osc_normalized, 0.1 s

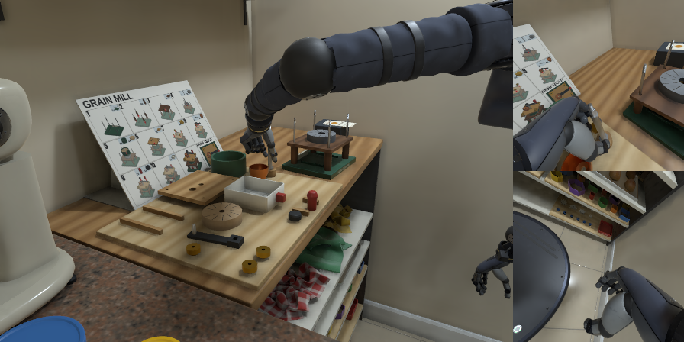R 96 -290 488, -37 0 -93, 93 0 -37, 60, tips 15 9 125, 21 84 126, 4 85 125, -12 85 122, -28 87 109. L 594 267 975, -7 -40 -91, -98 17 0, 19, tips 15 -23 125, 15 -70 126, 6 -44 74, -10 -40 66, -21 -39 60. Camera -155 956 1308, 71 -61 -35, -65 -76 -1

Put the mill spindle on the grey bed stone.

[0.000, 0.000, 0.000, 0.000, 0.000, 0.000, -0.25, 0.000, 0.000, 0.000, 0.000, 0.000, 0.000, 0.000, 0.000, 0.000, 0.000, 0.000, 0.000, 0.000, 0.000, 0.000, -0.001, 0.001, -0.012, 0.000, 0.000, 0.000, 0.61, 0.000, 0.000, 0.000, 0.000, 0.000, 0.000, 0.000, 0.000, 0.000, 0.000, 0.000, 0.000, 0.000, 0.000, 0.000]
